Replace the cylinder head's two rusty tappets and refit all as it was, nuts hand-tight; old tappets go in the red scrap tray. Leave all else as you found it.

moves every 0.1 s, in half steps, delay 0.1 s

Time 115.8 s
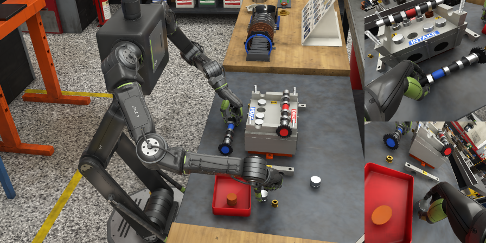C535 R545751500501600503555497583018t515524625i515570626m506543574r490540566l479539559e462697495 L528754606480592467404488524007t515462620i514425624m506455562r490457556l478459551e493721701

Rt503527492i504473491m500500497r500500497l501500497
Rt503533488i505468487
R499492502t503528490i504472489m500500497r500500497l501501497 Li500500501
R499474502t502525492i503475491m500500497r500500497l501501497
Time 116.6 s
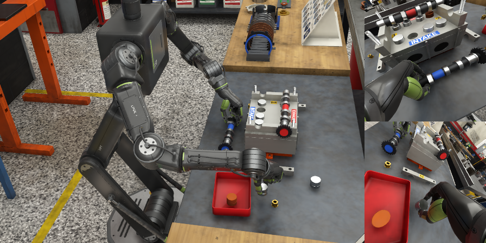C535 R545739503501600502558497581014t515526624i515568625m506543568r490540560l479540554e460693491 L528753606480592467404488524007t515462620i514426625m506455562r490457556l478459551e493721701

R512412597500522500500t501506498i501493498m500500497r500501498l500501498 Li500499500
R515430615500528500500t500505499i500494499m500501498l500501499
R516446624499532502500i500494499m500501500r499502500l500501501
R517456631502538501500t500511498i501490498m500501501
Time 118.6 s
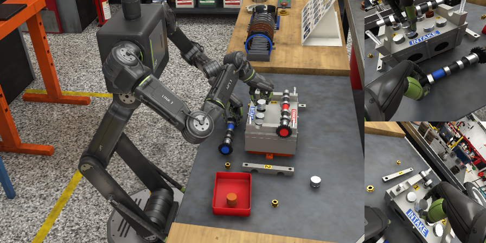C535 R557724594501600501599499512016t515525624i516568626m506545563r490543556l478542551e495703529 L528754606480592467404488524007t515462620i514426624m506455562r490457556l478459551e493721701

hold
R497496497t501511498i501489497
hold
R499498497
Ri501490498
Rt501510498i501491498
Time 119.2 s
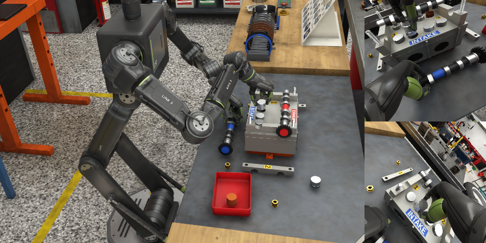C535 R557724594501600501599499512016t515525624i516567625m506545563r490543556l478542551e494703529 L528754606480592467404488524007t515462620i514425624m506455562r490457556l478459551e493721701

Rt501509498i500492498
R497502497t501507498i500493498 Li499499500
R497508497t500506499i500494499m500499501r500500501l501499501
R497508497502500501500t500505499i501495499m500499502
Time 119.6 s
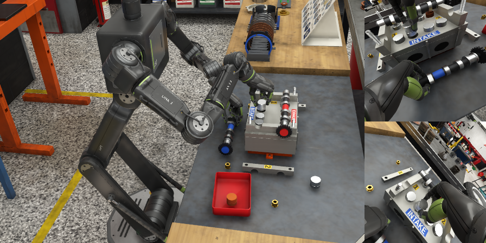C535 R557725594501600501599499512016t515525624i515568625m506545563r490543556l478542551e494703529 L528754606480592467404488524007t515462620i514425624m506455562r490457556l478459551e493721701

R498506499t501509498i502491498r500499502
R498504499t501510498i502490498r499500500
R497504501m500500499r500501499l500500499 Li500499501
R498502499t501511497i501489497
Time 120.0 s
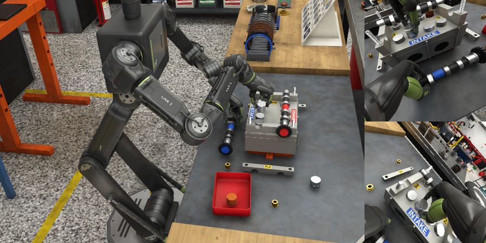C535 R557727594500600502599500512016t515525624i516568626m506544565r489543557l478541552e493704528 L528754606480592467404488524007t515462620i514426624m506455562r490457556l478459551e493721701

Rm500501498l500501499
Rt501510498r500500499
Rt501512497i502489497
R498498499t501517496i502484496
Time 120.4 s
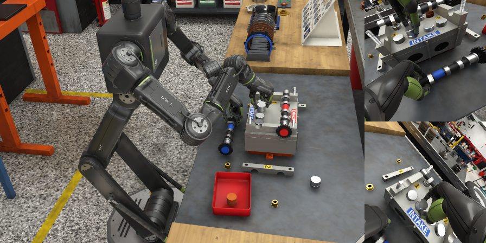C535 R557727594500600502599500512016t515525624i515567625m506545563r490543556l478542551e493704528 L528753606480592467404488524007t515462620i514426624m506455562r490457556l478459551e493721701

R498502499501500498500
R496506499t501518495i502483495
R496508499501500498500t501516496i502485496
R498508499t501510498i502490498 Li499498500
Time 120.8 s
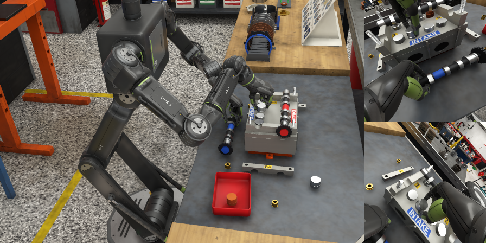C535 R557729594501600503599499512015t515526624i515567625m506545563r490543556l478542551e492705528 L528753606480592467404488524007t515462620i514426624m506455562r490457556l478459551e493721701

R498506499t500503499i500496499
R498502499t500499500i500501500
R497502501t500497500i500503500
Rt500495500i500504500
